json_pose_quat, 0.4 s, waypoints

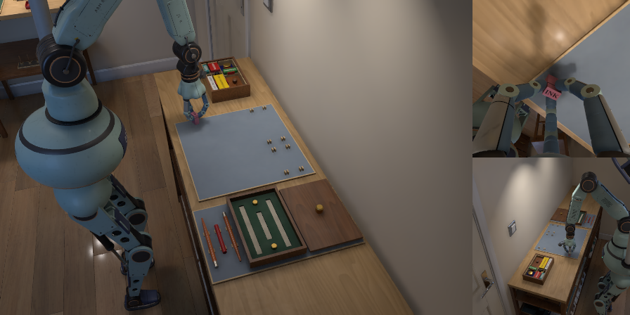R 355 64 46, 0 -1 -100, 34 -94 0, 17, tips 0 -17 146, 13 8 146, -15 8 146. Base. Camera 182 -1165 952, 19 72 -67, 96 -28 -3
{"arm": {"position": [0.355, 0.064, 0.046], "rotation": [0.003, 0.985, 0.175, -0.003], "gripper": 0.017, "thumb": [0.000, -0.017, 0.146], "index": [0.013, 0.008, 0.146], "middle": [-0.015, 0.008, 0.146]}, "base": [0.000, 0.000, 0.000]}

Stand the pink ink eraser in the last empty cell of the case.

{"arm": {"position": [0.355, 0.064, 0.048], "gripper": 0.002, "thumb": [0.000, -0.008, 0.142], "index": [0.003, 0.002, 0.140], "middle": [-0.004, 0.003, 0.140]}}
